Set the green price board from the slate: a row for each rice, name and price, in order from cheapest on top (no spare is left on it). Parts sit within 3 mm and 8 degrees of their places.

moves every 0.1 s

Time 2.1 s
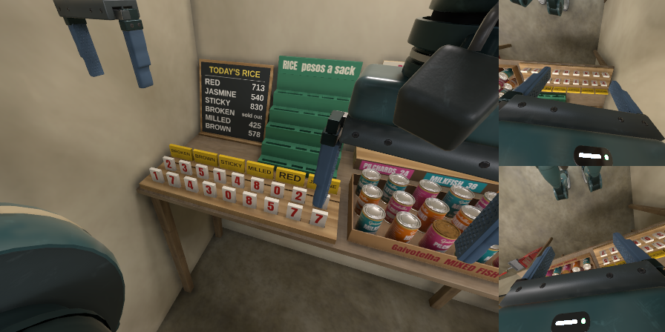C537 R530543283500600500413500549110e597499250 L448528342500600499413501549110e402486284 E530537

hold
R500498500 L500498500
R500492500e500492500 L500492500e500492500
R500484500e500483500 L500484500e500483500
R500478500e500479500 L500478500e500478500
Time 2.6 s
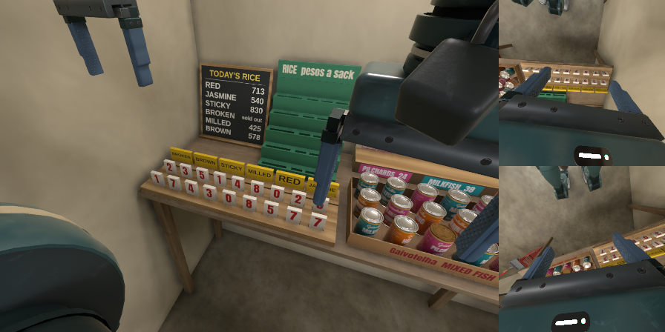C537 R530543283500600500413500549110e597500250 L448527342500600499413501549110e402487284 E530537

R500474500e499478500 L500474500e501478500
R500476500e499478499 L500475500e501479500
R500479500e500479500 L500479500e500480500
R500481500e500480500 L500481500e500480500
R500480500e500480500 L500481500e500480500
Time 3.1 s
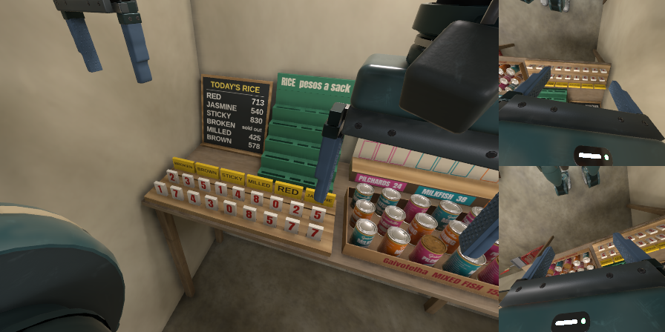C537 R530542283500600500413500549110e597499249 L448526342500600499413501549110e403487284 E530537

R500480500e500480500 L500480500e500480500
R500481500e500481500 L500481500e500480500
R500485500e501482501 L500484500e499482500
R500490500e501485501 L500490500e498485500
hold
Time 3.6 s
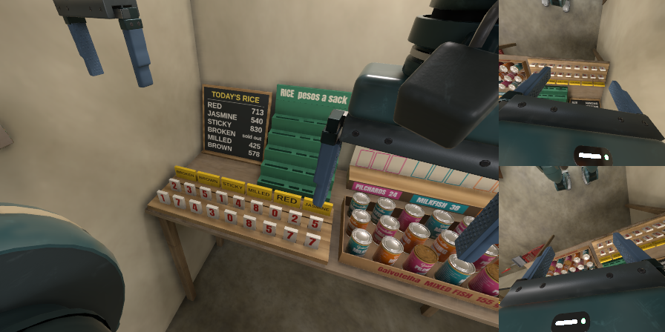C537 R530543283500600500413500549110e597499250 L448528342500600499413501549110e402487284 E530537

L500500500
hold
hold
hold
B501499500
B507497500
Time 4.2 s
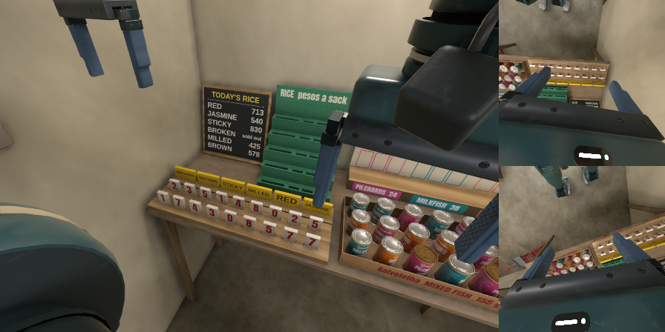C537 R530543283500600500413500549110e597499250 L448528342500600499413501549110e402486284 E530537

B517494500
B528489500
B537485500
B545483499
B551481499
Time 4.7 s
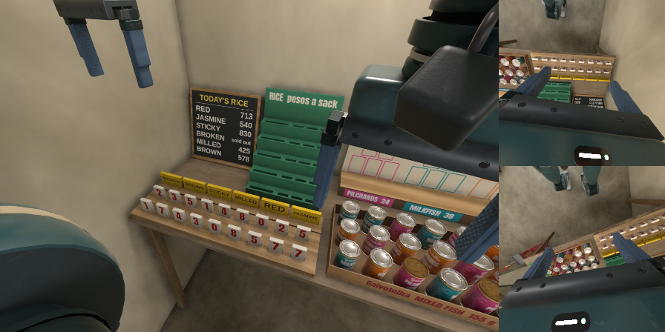C537 R530543283500600500413500549110e597499250 L448527342500600499413501549110e402486284 E530537

B556478500
B559477500
B561476500
B561476499
B558477499
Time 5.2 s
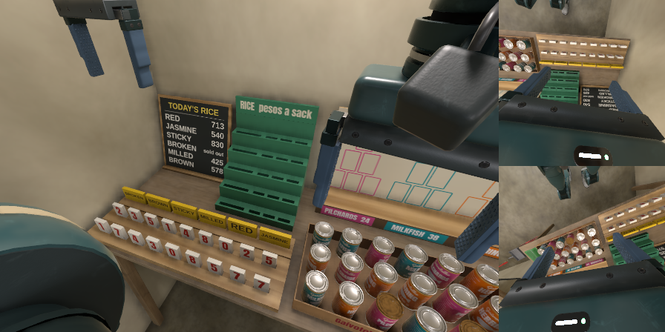C537 R530543283500600500413500549110e600499252 L448527342500600499413501549110e405486286 E530537

B554479500
B549481500
B543483500
B536486500
B526490500
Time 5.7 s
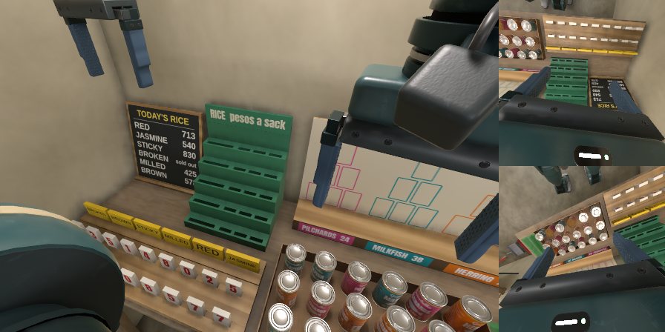C537 R530543283500600499413500549110e596499249 L448528342500600499413500549110e402486283 E530537

B517493499
B507497500
hold
hold
hold
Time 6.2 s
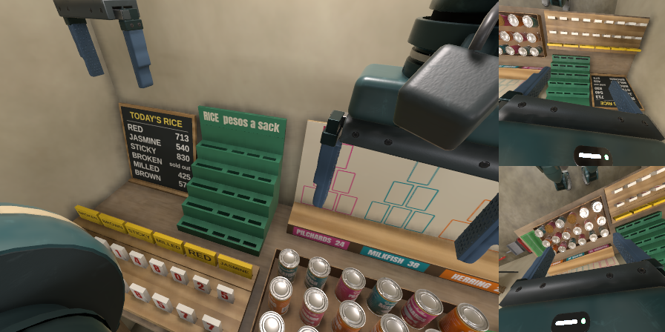C537 R530543283500600500413500549110e597499250 L448527342500600499413501549110e402486284 E530537

hold
hold
hold
hold
hold
L498503502500498500500
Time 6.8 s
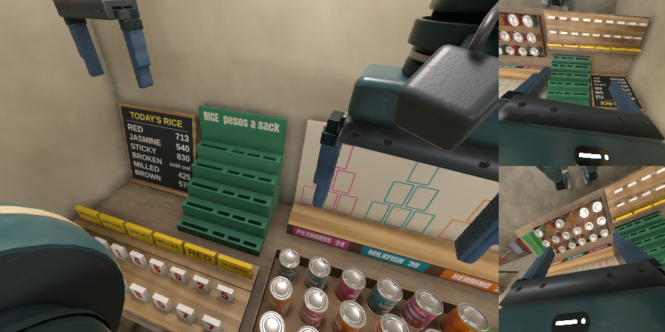C537 R530543283500600500413500549110e597499250 L448527342500600499413501549110e402486284 E530537

L494507504500493500500
L490513506500488500500e493508503
L487519509501484500500e490512505
L484525511501480501500e489514505
L482530511500476501500e488516506
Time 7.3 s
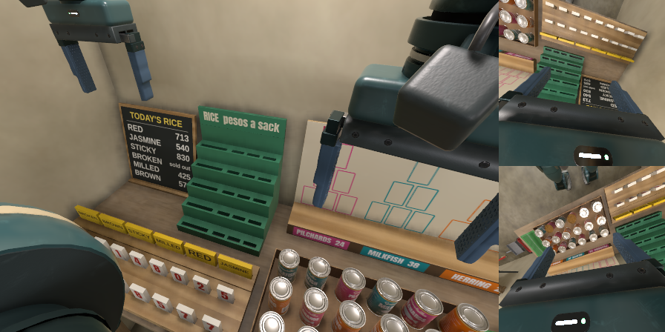C537 R530543283500600500413500549110e597499250 L442536346499600500403499526110e398491285 E530537

L481535511500473500500e487519506
L481541511501471501500e486522507
L483545510501470501500e486525508
L486548509500469501500e487527509
L489551507500469501500e488528510
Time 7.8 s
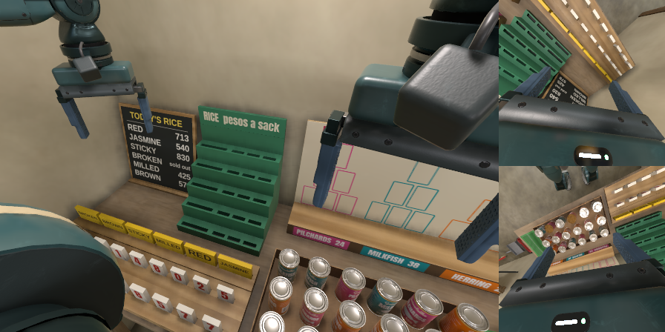C537 R530543283500600500413500549110e597499250 L432559351498600499404498471110e391504290 E530537

L492552504501469501500e489529509
L497552502501471501500e490530509
L502550499501473500500e493530510
L506548497501474500500e495528509
L509544496501477500500e497526509
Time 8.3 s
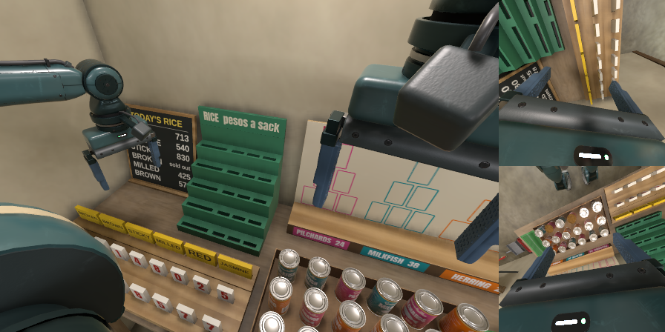C537 R530543283500600500413500549110e597499250 L432588352497600499434497425110e386520295 E530537

L511539495501480499500e498524508
L512534494501482499500e499522507
L513529494501485499500e500518506
L512523495501488499500e500516505
L510518495501491499500e500511503
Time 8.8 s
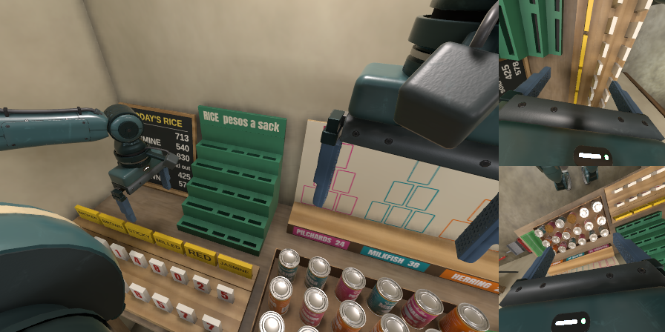C537 R530543283500600500413500549110e597499250 L437605349499600500459499409110e385532299 E530537

L507511497501494499500e500508502
L504506498500497499500e500506501
Le500499500
L500501499
hold
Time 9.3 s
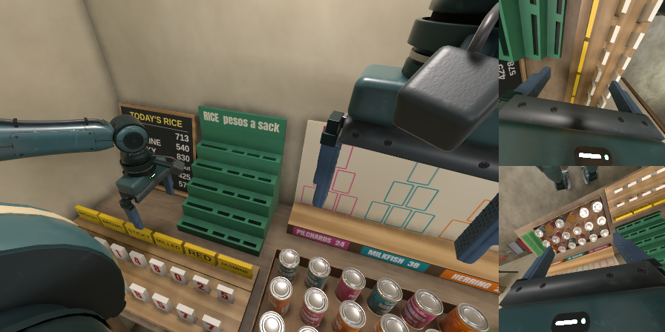C537 R530543283500600500413500549110e597499250 L440610347500600500466500406110e386534299 E530537

hold
E501502
E509512
E518524
E520526
hold
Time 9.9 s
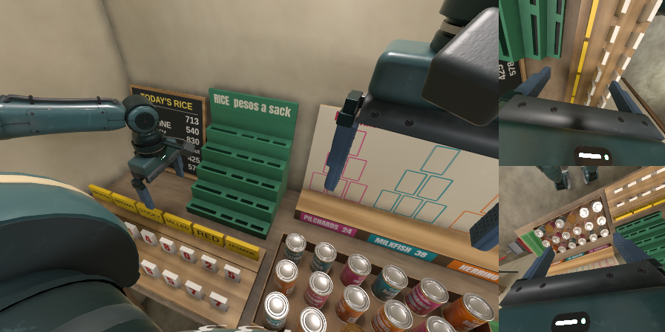C541 R533542282500600500416500554110e598497245 L447608351500600500461500408110e390532307 E533541

hold
hold
hold
hold
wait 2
L501507501500500500460
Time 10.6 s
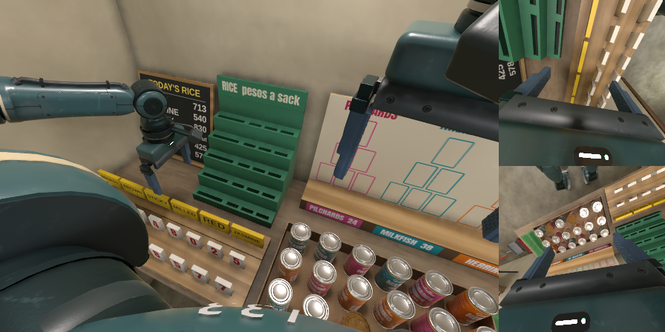C543 R535541282500600500417500556110e598497243 L450607353500600500459500409110e392532309 E534543

L502516502500500500460
L503529503500500500460
L503539504500500500460
L502544501500501500460
L501543498500501500460
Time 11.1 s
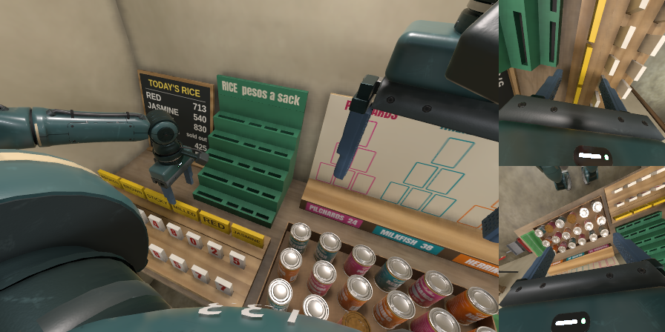C543 R535541282500600500417500556110e598497243 L451627353500600500458500409066e394543312 E534543

L500533496500500500460
L499519496500500500467
L499508498
hold
L500500500
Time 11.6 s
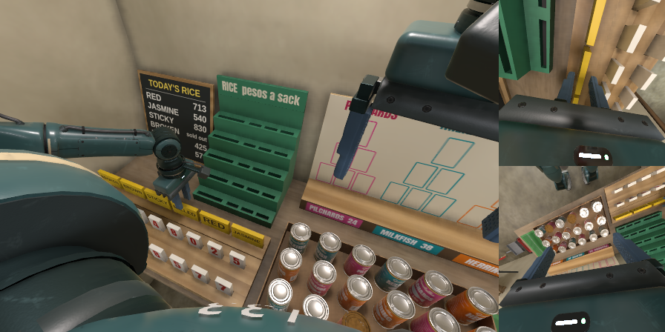C543 R535541282500600500417500556110e598497243 L451634352500600500458500409028e395548313 E534543

hold
hold
L500504500
L500509500
L500512500500499500500
L499511500
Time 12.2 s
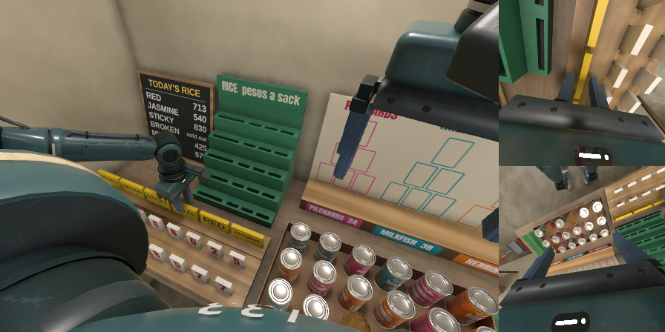C543 R535541282500600500417500556110e598497243 L451638352500600500458500409028e395550313 E534543

L499507500
hold
hold
L500500500500500500479
hold
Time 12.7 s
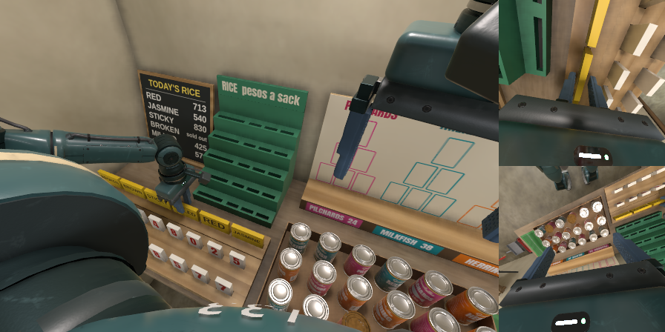C543 R535541282500600500417500556110e598497243 L451639352500600500458500409025e396551313 E534543

hold
hold
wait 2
L500499500
L500493500
L500486500
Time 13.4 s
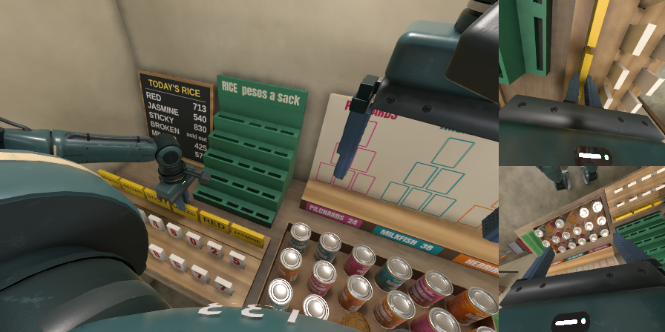C543 R535541282500600500417500556110e598497243 L451638352500600500459500409011e395550313 E534543

L501478501
L503470504
L506462512
L510456520
L514457527500500499500
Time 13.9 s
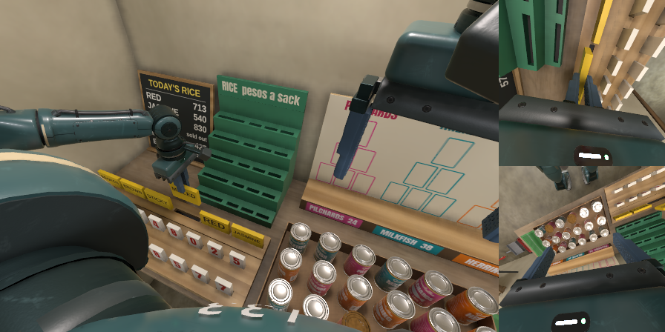C543 R535541282500600500417500556110e598497243 L453620357500600500458500409011e395546314 E534543

L518460530501500499500
L520463532
L522464534501500500500
L522466535502500500500
L522466535
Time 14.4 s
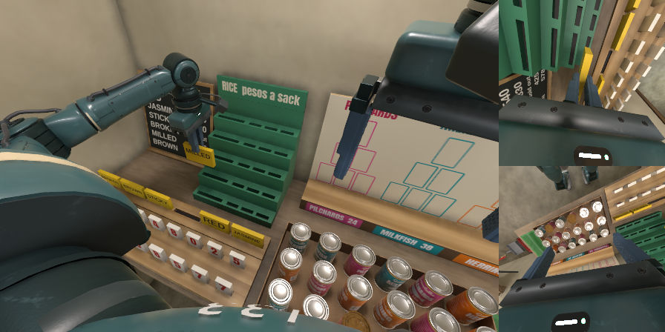C543 R535541282500600500417500556110e598496243 L465599376501600501458502409011e410559325 E534543

L522466534501500499500e538496525
L522466534502500499500e537486524
L522467535e537478522
L523471537e542474521
L523483539e546479516
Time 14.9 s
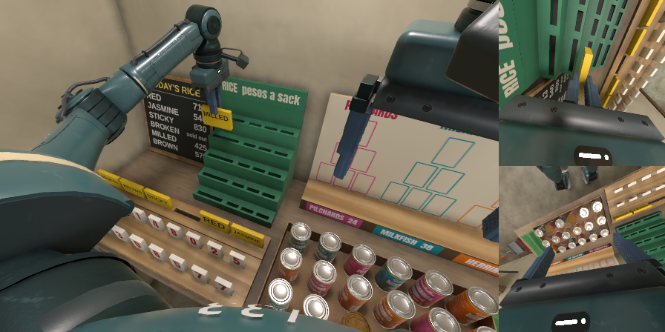C543 R535541282500600500417500556110e598496243 L477581396502600503458503409011e433551338 E534543

L522496539e548481512
L515505530
L508507519
L503506509
hold
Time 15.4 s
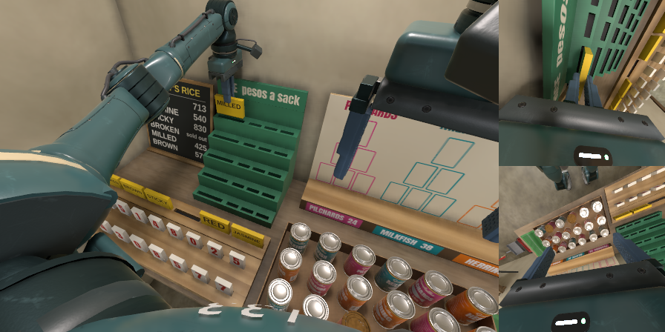C543 R535541282500600500417500556110e598496243 L484582409501600504458504409011e451544342 E534543

hold
hold
L500500502
L501502503
L501506502
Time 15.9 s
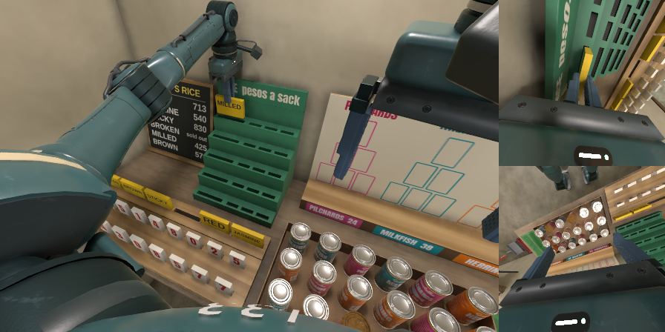C543 R535541282500600500417500556110e598497243 L484582410502600504458504409011e452544342 E534543

L500510501
L500511501
L500510500
L500509500
L500509500
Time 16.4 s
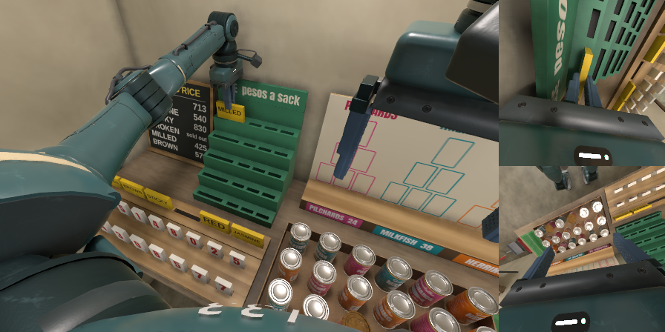C543 R535541282500600500417500556110e598497243 L484588410502600504458504409011e451546342 E534543

L500506500
hold
hold
L500499500501500500511
hold
L500500500500500500500
